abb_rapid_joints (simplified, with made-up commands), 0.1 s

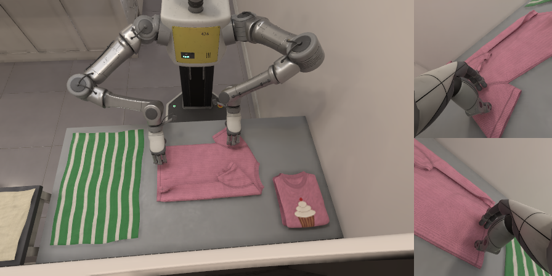R joints 55 59 -72 129 28 -78 86, 601 -171 830, 7 0 -100, 100 4 7, 39, tips 14 23 134, 25 79 136, 6 79 135, -11 79 131. L joints 109 49 -120 130 -137 64 -55, 515 152 834, 7 0 -100, -100 -6 -7, 39, tips 14 -23 134, 25 -79 136, 7 -79 135, -11 -79 131. Torso joints 626. Base. Camera 1014 -6 1844, -44 4 -89, 4 100 3
T_ROB_R: MoveAbsJ [55.2,58.6,-71.8,128.8,27.5,-78.0,85.6], v10, fine, tool0;
T_ROB_R: g_MoveTo 39.1;
T_ROB_R: Set_thumb [14.1,23.2,134.3];
T_ROB_R: Set_index [24.9,78.5,135.5];
T_ROB_R: Set_middle [6.5,78.6,135.2];
T_ROB_R: Set_ring [-11.2,79.1,131.3];
T_ROB_L: MoveAbsJ [109.4,49.2,-119.6,129.9,-137.1,63.7,-55.2], v10, fine, tool0;
T_ROB_L: g_MoveTo 39.4;
T_ROB_L: Set_thumb [14.0,-23.0,134.2];
T_ROB_L: Set_index [24.7,-78.6,135.7];
T_ROB_L: Set_middle [6.5,-78.6,135.2];
T_ROB_L: Set_ring [-11.3,-79.4,131.4];
Set_torso [625.9];
Set_base [0.0,0.0,0.0];

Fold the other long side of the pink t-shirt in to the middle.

T_ROB_R: MoveAbsJ [55.1,58.7,-71.8,129.0,27.4,-78.1,85.7], v10, fine, tool0;
T_ROB_R: g_MoveTo 39.5;
T_ROB_R: Set_thumb [14.1,22.6,134.3];
T_ROB_R: Set_index [24.8,77.9,135.5];
T_ROB_R: Set_middle [6.4,77.9,135.1];
T_ROB_R: Set_ring [-11.2,78.5,131.2];
T_ROB_L: MoveAbsJ [109.4,49.0,-119.4,129.9,-136.6,64.4,-54.7], v10, fine, tool0;
T_ROB_L: g_MoveTo 40.0;
T_ROB_L: Set_thumb [14.3,-22.8,134.3];
T_ROB_L: Set_index [24.7,-79.1,135.7];
T_ROB_L: Set_middle [6.5,-79.1,135.2];
Set_base [-0.1,0.0,0.0];
